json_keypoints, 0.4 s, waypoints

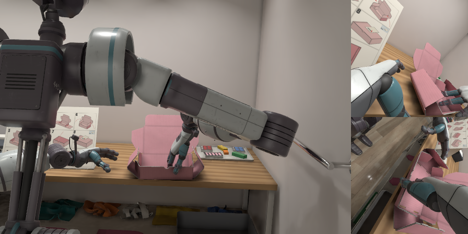R 535 -437 862, 30 -47 -83, 22 88 -42, 29, tips 89 108 107, 43 152 141, 8 162 149. L 528 -110 854, 3 -93 -37, -100 -3 0, 119, tips 21 44 130, 30 -159 131, 6 -160 132. Base. Camera -930 -379 1329, 98 1 -17, 2 -100 3
{"right": {"points": [498.5, -380.4, 961.1, 529.2, -458.4, 871.9, 540.1, -415.6, 851.4], "thumb": [88.8, 107.6, 107.0], "index": [42.9, 151.5, 140.9], "middle": [7.6, 161.8, 149.0]}, "left": {"points": [524.5, 1.2, 899.2, 458.2, -112.2, 854.6, 597.2, -108.1, 854.3], "thumb": [21.0, 44.5, 130.0], "index": [30.0, -159.5, 130.9], "middle": [6.0, -160.2, 131.7]}, "base": [0.0, 0.0, 0.000]}

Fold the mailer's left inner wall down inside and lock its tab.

{"right": {"points": [518.1, -353.0, 952.8, 538.6, -436.6, 865.8, 547.8, -395.3, 841.8], "thumb": [88.6, 108.2, 107.0], "index": [42.8, 151.2, 141.1], "middle": [7.9, 161.2, 149.1]}, "left": {"points": [573.8, -43.4, 873.8, 501.2, -154.0, 832.1, 640.2, -157.9, 832.2], "thumb": [20.9, 44.7, 130.2], "index": [29.9, -159.5, 130.8], "middle": [6.0, -160.5, 131.6]}, "base": [0.0, -0.1, 0.000]}
